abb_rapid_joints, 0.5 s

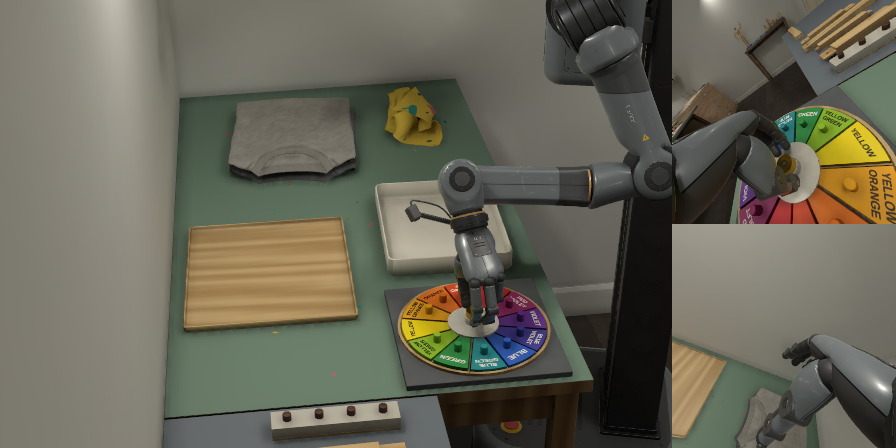R joints 107 33 -67 71 -106 88 -120, 588 91 488, 0 0 -100, 100 0 0, 96, tips 17 -13 122, 29 106 123, 6 107 125, -18 107 121. L joints -32 12 8 122 -19 -103 104, 220 489 53, 0 -1 -100, 48 -88 0, 36, tips 17 -20 124, 26 -73 124, 6 -73 124, -13 -40 66. Torso joints 717. Base. Camera 129 2055 1189, 17 -83 -52, -98 -18 -3
T_ROB_R: MoveAbsJ [107.5,33.1,-67.2,70.8,-105.7,87.9,-119.9], vmax, fine, tool0;
T_ROB_R: g_MoveTo 96.0;
T_ROB_R: Set_thumb [16.8,-12.7,121.9];
T_ROB_R: Set_index [29.1,106.0,123.5];
T_ROB_R: Set_middle [5.6,107.0,124.6];
T_ROB_R: Set_ring [-18.0,106.8,121.1];
T_ROB_L: MoveAbsJ [-32.4,11.8,8.0,122.0,-18.7,-103.3,104.4], vmax, fine, tool0;
T_ROB_L: g_MoveTo 36.5;
T_ROB_L: Set_thumb [17.0,-20.3,123.5];
T_ROB_L: Set_index [26.0,-73.5,124.3];
T_ROB_L: Set_middle [5.6,-73.1,124.5];
T_ROB_L: Set_ring [-13.1,-39.9,66.5];
Set_torso [716.7];
Set_base [0.0,0.0,0.0];

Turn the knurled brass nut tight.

T_ROB_L: MoveAbsJ [-32.2,12.0,8.1,121.8,-18.6,-103.2,104.2], vmax, fine, tool0;
T_ROB_L: g_MoveTo 24.6;
T_ROB_L: Set_thumb [17.0,-28.8,123.5];
T_ROB_L: Set_index [25.5,-66.5,124.3];
T_ROB_L: Set_middle [5.6,-65.1,124.5];
T_ROB_L: Set_ring [-13.2,-39.9,66.6];
